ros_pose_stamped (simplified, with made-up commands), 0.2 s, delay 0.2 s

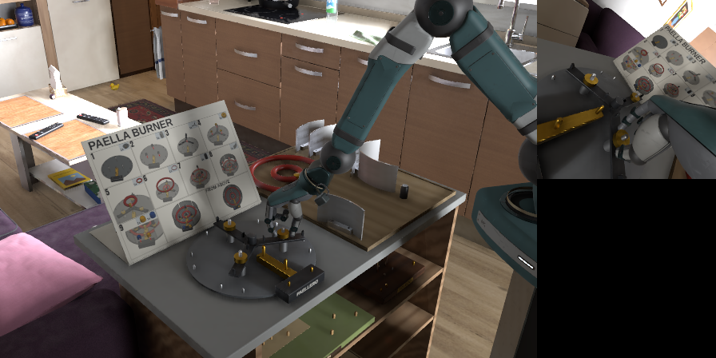R 495 -272 64, 0 0 -100, 83 -56 0, 10, tips 8 28 124, 23 64 126, 7 44 69. Base. Camera 778 742 751, -21 -86 -46, -97 23 1
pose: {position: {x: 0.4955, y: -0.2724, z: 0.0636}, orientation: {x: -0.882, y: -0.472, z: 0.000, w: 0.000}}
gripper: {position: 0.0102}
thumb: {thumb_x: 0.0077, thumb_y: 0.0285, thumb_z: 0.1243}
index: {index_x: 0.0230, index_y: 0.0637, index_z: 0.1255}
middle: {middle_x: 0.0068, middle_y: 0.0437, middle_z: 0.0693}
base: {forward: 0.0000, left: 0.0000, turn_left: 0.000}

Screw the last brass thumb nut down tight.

pose: {position: {x: 0.4948, y: -0.2727, z: 0.0635}, orientation: {x: -0.882, y: -0.471, z: 0.000, w: 0.001}}
gripper: {position: 0.0000}
thumb: {thumb_x: 0.0188, thumb_y: 0.0341, thumb_z: 0.1223}
index: {index_x: 0.0160, index_y: 0.0591, index_z: 0.1236}
middle: {middle_x: 0.0068, middle_y: 0.0437, middle_z: 0.0690}
